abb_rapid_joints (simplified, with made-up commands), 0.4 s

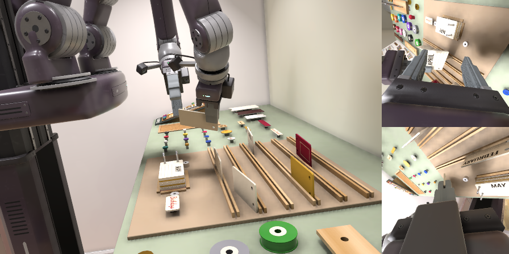R joints 12 18 41 104 57 40 -40, 370 -133 141, 1 56 -83, -41 -76 -51, 2. L joints -17 20 31 127 105 45 -89, 289 -42 168, -1 -71 -70, 3 70 -71, 70. Torso joints 751. Base. Camera 275 -832 292, 5 97 -23, 99 -9 -12
T_ROB_R: MoveAbsJ [12.5,17.8,41.5,103.9,57.2,40.3,-40.4], v10, fine, tool0;
T_ROB_R: g_MoveTo 2.4;
T_ROB_L: MoveAbsJ [-17.4,19.8,31.5,127.0,104.7,44.8,-88.6], v10, fine, tool0;
T_ROB_L: g_MoveTo 70.2;
Set_torso [751.1];
Set_base [0.0,0.0,0.0];

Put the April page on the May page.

T_ROB_R: MoveAbsJ [13.8,13.2,50.6,103.8,65.5,45.6,-66.1], v100, fine, tool0;
T_ROB_R: g_MoveTo 0.4;
T_ROB_L: MoveAbsJ [-19.4,21.2,32.8,125.2,107.6,45.0,-89.8], v40, fine, tool0;
Set_base [-0.1,0.1,0.0];
